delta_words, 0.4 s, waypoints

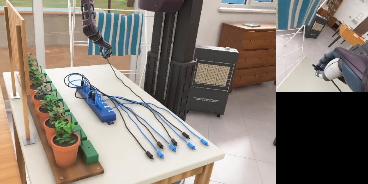R -156 463 1545, -1 99 14, 87 -6 48, 9, tips 13 28 104, 19 49 105, 5 50 105, -8 36 48, -18 35 43. Base. Camera 536, 4 40 92, 100 -9 0

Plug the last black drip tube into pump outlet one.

R right 3 up 72 near 29 close 9t503526489i498487495m500488494r500500499l500500500 B500500500
